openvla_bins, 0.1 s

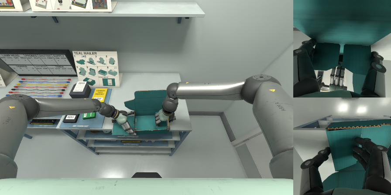R 116 157 780, 0 54 84, -100 6 -4, 55, tips 0 -37 145, 23 39 147, 0 35 146, -23 35 146. L -82 178 823, 71 47 52, 5 -78 62, 126, tips 0 83 141, 23 -69 146, 0 -78 145, -23 -86 140. Base. Head 0 52. Camera 1639, 0 -61 -79

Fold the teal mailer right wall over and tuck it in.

128 130 130 127 133 124 39 128 136 124 128 123 127 128 124 126 128 124 126 128 128 128 128 128 128 254 128 128 128 128 128 128 128 128 128 128 128 128 128 128 128 128 128
